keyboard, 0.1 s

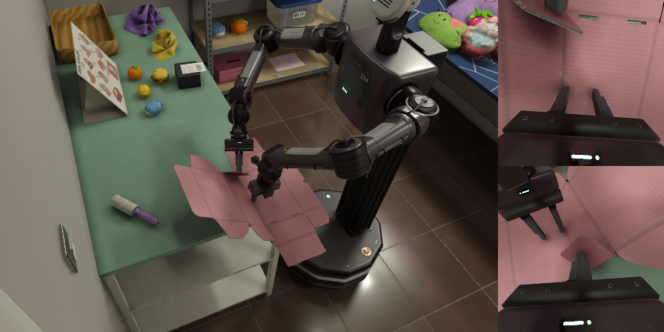R 11 1176 1022, 4 72 -70, -100 0 -6, 0. L 94 1218 926, -9 98 20, 91 0 41, 43. Base. Camera 2015, 3 75 66, 100 -4 0

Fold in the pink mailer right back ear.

R> a1 f6 s7 i1 e2
